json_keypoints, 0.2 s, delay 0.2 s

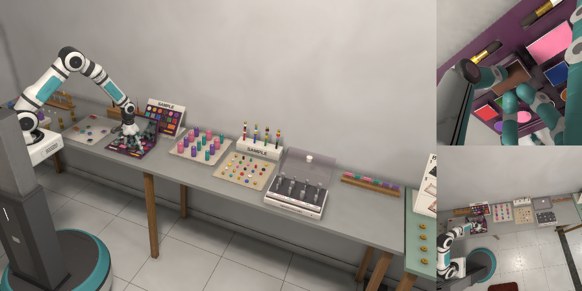R 524 -237 45, 0 0 -100, 100 0 0, 18, tips 0 -17 146, 97 -32 142, 9 14 145, -9 14 145, -96 -31 142. Base. Camera -910 -1374 1219, 78 32 -55, 40 -92 4
{"arm": {"points": [524.7, -237.1, 165.3, 505.5, -237.4, 45.4, 543.3, -237.4, 45.3], "thumb": [0.0, -17.1, 146.1], "index": [96.7, -31.6, 142.1], "middle": [9.0, 14.2, 145.4], "ring": [-8.9, 14.2, 145.4], "little": [-95.9, -31.3, 142.4]}, "base": [0.0, 0.0, 0.000]}

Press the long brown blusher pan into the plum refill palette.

{"arm": {"points": [523.1, -236.9, 152.1, 511.7, -237.0, 32.1, 534.7, -237.0, 32.2], "thumb": [0.0, -10.2, 142.5], "index": [99.3, -32.4, 140.2], "middle": [7.1, 9.3, 142.8], "ring": [-6.9, 8.9, 142.8], "little": [-95.6, -31.2, 142.6]}}
